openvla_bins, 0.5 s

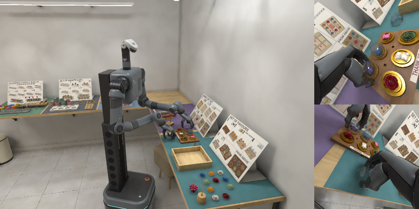R 98 277 1666, 0 94 34, 100 2 -5, 45, tips 17 16 123, 26 78 124, 6 78 124, -13 41 66. L 271 208 1794, 1 93 36, -92 -13 37, 58, tips 16 -9 124, 27 -84 125, 6 -84 125, -13 -40 66. Base. Camera 871, -1 -94 -35

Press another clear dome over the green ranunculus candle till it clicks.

128 124 126 127 132 128 69 129 140 124 127 119 126 128 120 126 128 128 125 128 123 126 129 128 129 155 128 128 128 128 128 128 128 128 128 128 128 128 128 128 128
